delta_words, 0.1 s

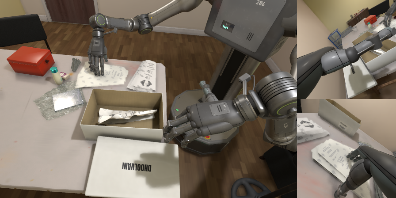R -225 629 820, 7 100 -3, -4 -2 -100, 114, tips 18 -13 147, 25 125 148, 5 128 149, -15 125 145, -33 123 122. L 151 434 265, -17 99 0, 99 17 1, 83, tips 146 -24 50, 25 -124 148, 5 -125 149, -15 -125 145, -32 -83 130. Camera 1367, 5 74 67, 100 -7 0

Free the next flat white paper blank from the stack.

R up 5 near 2 tipaway 0 close 2t500506502i500497501m500495500r500495500l500497502 L right 0 close 1i500500500m500500500r500500500l502500499
